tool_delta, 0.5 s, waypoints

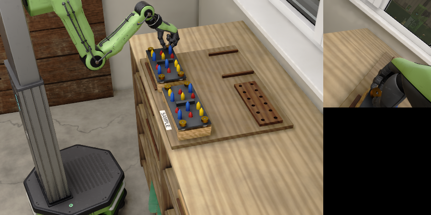R -7 969 1743, 0 100 1, 93 0 38, 15, tips 9 31 123, 25 58 126, 6 64 125, -10 42 57. Base. Camera 1060, -2 60 80, 100 4 0

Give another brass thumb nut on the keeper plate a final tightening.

R497500500497521531486t514531487i496486494m499484493r500501500 B500500500
